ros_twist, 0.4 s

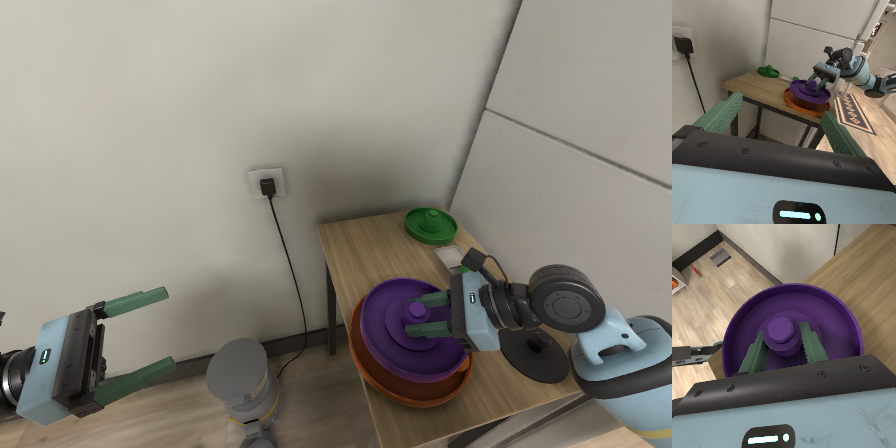R 474 -101 80, 14 76 -63, 98 -19 0, 43. L 366 273 161, 60 -80 -7, -80 -60 0, 110. Base. Camera 213 10 499, 76 9 -64, 12 -99 0

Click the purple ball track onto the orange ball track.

right_twist: {linear: {x: 0.000, y: 0.000, z: -0.005}, angular: {x: 0.02, y: -0.01, z: 0.00}}
right_gripper: {position: 0.056}
left_twist: {linear: {x: 0.000, y: 0.000, z: 0.000}, angular: {x: 0.00, y: 0.00, z: 0.00}}
left_gripper: {position: 0.110}
cmd_vel: {linear: {x: 0.000, y: 0.000}, angular: {z: 0.000}}
